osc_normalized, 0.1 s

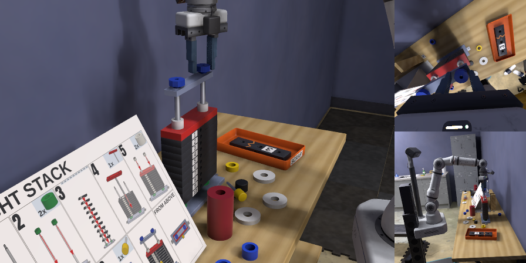R 535 -143 1135, 0 0 -100, -65 -76 0, 42. Camera 347 801 1378, 19 -90 -39, -98 -21 0

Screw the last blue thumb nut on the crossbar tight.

[0.000, 0.000, 0.000, 0.000, 0.000, 0.000, 0.23]
